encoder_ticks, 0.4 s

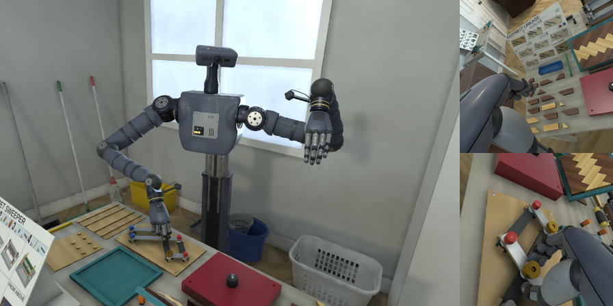R joints 43 42 -88 114 19 -48 44, 401 -62 43, 1 0 -100, 72 69 1, 31, tips 15 23 125, 24 70 125, 6 70 125, -10 40 66, -21 39 60. L joints 8 78 34 116 83 -99 19, 409 453 471, 0 0 -100, -100 0 0, 96, tips 15 12 123, 21 -106 124, 4 -106 125, -13 -107 122, -28 -104 102. Torso joints 785. Base. Camera 1260 415 718, -92 -24 -30, -27 96 6
2534,2528,1049,3341,2268,1498,2553,31,15,23,125,24,70,125,6,70,125,-10,40,66,-21,39,60,2144,2937,2436,3366,2989,922,2266,96,15,12,123,21,-106,124,4,-106,125,-13,-107,122,-28,-104,102,785,0,0,2048

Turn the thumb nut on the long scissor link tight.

2541,2532,1045,3340,2284,1512,2540,21,15,29,125,24,65,125,6,65,125,-10,40,66,-21,39,60,2144,2938,2435,3366,2990,923,2266,96,15,12,123,21,-106,124,4,-106,125,-13,-107,122,-28,-104,102,785,0,0,2048
